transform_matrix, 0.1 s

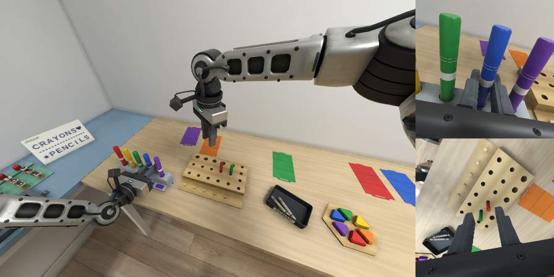R 458 30 232, 0 0 -100, 83 56 0, 32. L 460 259 73, 96 -23 -15, -23 -97 0, 17. Base. Head 5 40. Camera 123 6 516, 76 6 -64, 8 -100 0
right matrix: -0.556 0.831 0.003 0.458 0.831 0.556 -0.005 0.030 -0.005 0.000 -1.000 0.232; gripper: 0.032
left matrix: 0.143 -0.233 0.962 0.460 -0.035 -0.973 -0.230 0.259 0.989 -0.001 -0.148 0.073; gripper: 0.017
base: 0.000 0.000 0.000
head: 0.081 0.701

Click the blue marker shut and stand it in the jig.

right matrix: -0.556 0.831 0.001 0.460 0.831 0.556 -0.005 0.031 -0.005 -0.002 -1.000 0.231
left matrix: 0.172 -0.233 0.957 0.459 -0.039 -0.973 -0.229 0.259 0.984 0.002 -0.177 0.058; gripper: 0.000
